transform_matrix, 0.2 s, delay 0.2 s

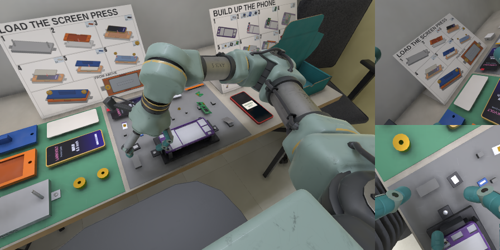R 406 -58 878, 17 30 -94, 52 -84 -18, 74, tips 0 -45 146, 39 22 147, -39 23 146. L 503 277 1046, 75 -66 -6, -66 -75 -1, 142, tips 0 82 147, 71 -41 147, -71 -41 147. Base. Head -27 49. Camera 94 -34 1284, 58 -30 -76, -45 -89 0
right matrix: 0.840 0.516 0.169 0.406 0.455 -0.838 0.301 -0.058 0.297 -0.176 -0.938 0.878; gripper: 0.074; thumb: 0.000 -0.045 0.146; index: 0.039 0.022 0.147; middle: -0.039 0.023 0.146
left matrix: 0.040 -0.663 0.748 0.503 -0.046 -0.749 -0.661 0.277 0.998 -0.008 -0.060 1.046; gripper: 0.142; thumb: 0.000 0.082 0.147; index: 0.071 -0.041 0.147; middle: -0.071 -0.041 0.147
base: 0.000 0.000 0.000
head: -0.471 0.855

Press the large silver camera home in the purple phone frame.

right matrix: 0.839 0.517 0.169 0.405 0.455 -0.838 0.302 -0.063 0.298 -0.176 -0.938 0.874; thumb: 0.000 -0.045 0.147; index: 0.039 0.023 0.147; middle: -0.040 0.023 0.146
left matrix: 0.039 -0.663 0.748 0.503 -0.046 -0.749 -0.661 0.277 0.998 -0.009 -0.060 1.046
